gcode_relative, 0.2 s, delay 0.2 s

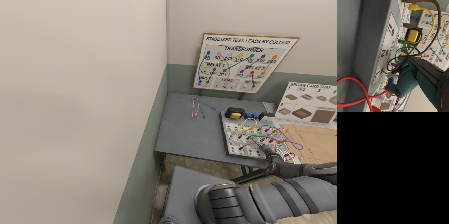R 434 -366 68, 42 -71 -57, 86 50 0, 1, tips 13 29 90, 15 47 92, 6 38 53. Base. Camera 13 178 764, 62 17 -77, 26 -97 0

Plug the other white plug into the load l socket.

G91 G1 X-1.2 Y1.1 Z-0.1 A0.2 B0.3 C0.0 S0.0
